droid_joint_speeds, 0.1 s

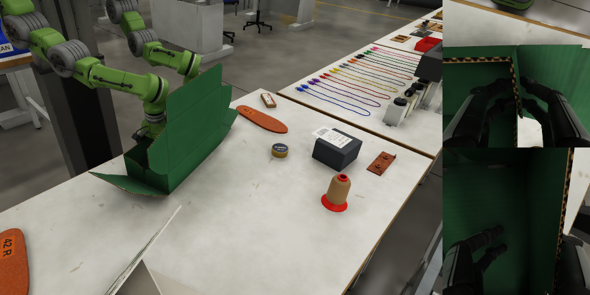R joints -20 17 39 34 142 116 -31, 543 -28 16, -8 -1 -100, -98 -20 8, 48, tips 19 -28 143, 18 36 146, -18 37 146, -18 -25 144. L joints -5 -7 52 54 34 -110 -38, 540 164 25, 14 2 -99, -20 98 -1, 0, tips 19 11 148, 18 -3 141, -18 -7 142, -18 6 141. Torso joints 790. Base. Camera 1258 -470 663, -55 58 -60, 71 70 3

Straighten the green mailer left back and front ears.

[-0.03, -0.71, 0.62, 0.34, -0.06, 0.00, -0.12, 0.52, 0.000, 0.016, -0.008, 0.000, 0.000, 0.000, 0.000, 0.016, -0.004, 0.000, 0.000, 0.000, -0.03, 0.09, -0.31, 0.27, -0.03, -0.04, 0.05, 1.00, 0.000, 0.000, 0.000, 0.000, 0.000, 0.000, 0.000, 0.000, 0.000, 0.000, 0.000, 0.000, 0.024, 0.000, 0.000, 0.00]
